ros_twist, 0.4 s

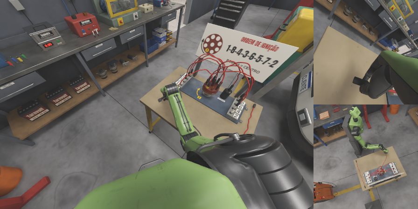R 558 -243 70, -3 -25 -97, 99 9 -5, 2, tips 15 36 124, 16 60 125, 7 45 63, -10 43 55. Base. Head -18 56. Camera 117 -22 700, 53 -17 -83, -31 -95 0

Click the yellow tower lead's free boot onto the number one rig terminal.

twist: {linear: {x: 0.093, y: -0.156, z: 0.043}, angular: {x: -0.75, y: -0.47, z: 0.56}}
gripper: {position: 0.000}
thumb: {thumb_x: 0.000, thumb_y: 0.000, thumb_z: 0.000}
index: {index_x: 0.000, index_y: 0.000, index_z: 0.000}
middle: {middle_x: 0.000, middle_y: 0.000, middle_z: 0.000}
ring: {ring_x: 0.000, ring_y: 0.000, ring_z: 0.000}
cmd_vel: {linear: {x: 0.000, y: 0.000}, angular: {z: 0.000}}
head: {pan: 0.00, tilt: 0.00}
